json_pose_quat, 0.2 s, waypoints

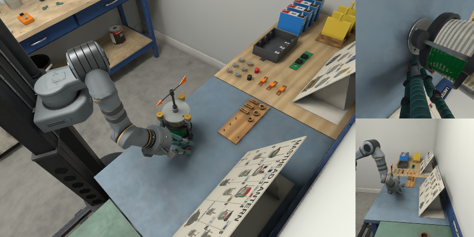R 482 -280 863, 64 10 -77, 23 92 31, 26. Base. Camera 411 -763 1667, 7 62 -78, 96 -26 -12
{"arm": {"position": [0.482, -0.280, 0.863], "rotation": [0.324, 0.164, 0.925, 0.113], "gripper": 0.026}, "base": [0.000, 0.000, 0.000]}

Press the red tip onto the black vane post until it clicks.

{"arm": {"position": [0.482, -0.279, 0.861], "rotation": [0.324, 0.164, 0.925, 0.112]}}
